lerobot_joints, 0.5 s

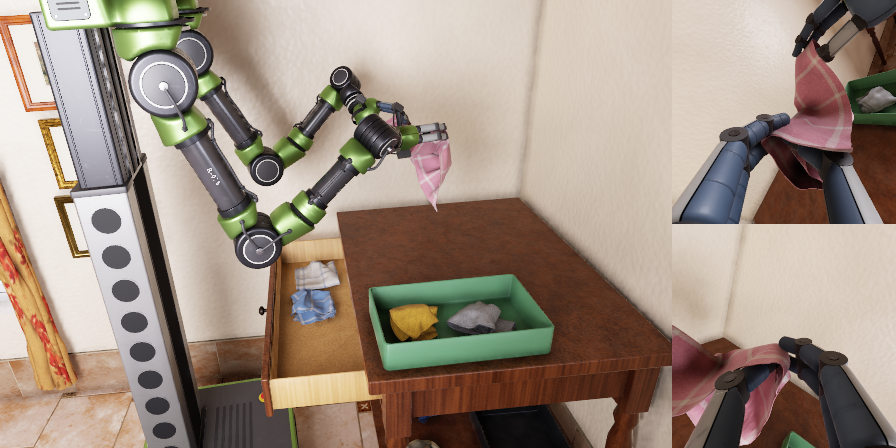R joints -6 14 118 47 -77 35, 680 -54 1188, 95 30 -7, 30 -84 46, 0, tips 0 -4 145, 12 3 147, -12 3 147. L joints 9 20 116 57 -111 5, 632 111 1177, 73 -66 -17, -53 -39 -75, 0, tips 0 0 142, 12 -2 146, -12 -5 149. Torso joints 650. Base. Camera 249 -1213 1542, 12 89 -43, 99 -16 -5
{"right_j1.pos": -5.7, "right_j2.pos": 13.8, "right_j3.pos": 117.8, "right_j4.pos": 47.1, "right_j5.pos": -76.6, "right_j6.pos": 35.2, "right_grip.pos": 0, "right_thumb_x.pos": 0.0, "right_thumb_y.pos": -4.2, "right_thumb_z.pos": 145.4, "right_index_x.pos": 11.5, "right_index_y.pos": 3.1, "right_index_z.pos": 147.3, "right_middle_x.pos": -11.5, "right_middle_y.pos": 3.3, "right_middle_z.pos": 146.6, "left_j1.pos": 8.7, "left_j2.pos": 19.7, "left_j3.pos": 115.8, "left_j4.pos": 57.3, "left_j5.pos": -111.5, "left_j6.pos": 5.0, "left_grip.pos": 0, "left_thumb_x.pos": 0.0, "left_thumb_y.pos": 0.5, "left_thumb_z.pos": 142.3, "left_index_x.pos": 11.5, "left_index_y.pos": -2.2, "left_index_z.pos": 146.3, "left_middle_x.pos": -11.5, "left_middle_y.pos": -5.4, "left_middle_z.pos": 148.8, "t1.pos": 650.3, "forward.pos": 0.0, "left.pos": 0.0, "turn_left.pos": 0.0}

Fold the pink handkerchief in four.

{"right_j1.pos": -3.0, "right_j2.pos": 23.0, "right_j3.pos": 116.0, "right_j4.pos": 43.8, "right_j5.pos": -88.1, "right_j6.pos": 37.1, "right_grip.pos": 0, "right_thumb_x.pos": 0.0, "right_thumb_y.pos": 27.2, "right_thumb_z.pos": 123.8, "right_index_x.pos": 11.5, "right_index_y.pos": -24.3, "right_index_z.pos": 130.4, "right_middle_x.pos": -11.5, "right_middle_y.pos": -22.6, "right_middle_z.pos": 130.6, "left_j1.pos": 3.3, "left_j2.pos": 19.9, "left_j3.pos": 111.1, "left_j4.pos": 51.1, "left_j5.pos": -107.9, "left_j6.pos": 4.8, "left_grip.pos": 0, "left_thumb_x.pos": 0.0, "left_thumb_y.pos": -24.4, "left_thumb_z.pos": 125.3, "left_index_x.pos": 11.5, "left_index_y.pos": 21.8, "left_index_z.pos": 131.2, "left_middle_x.pos": -11.5, "left_middle_y.pos": 24.2, "left_middle_z.pos": 130.9, "t1.pos": 650.3, "forward.pos": 0.2, "left.pos": 0.1, "turn_left.pos": 0.0}
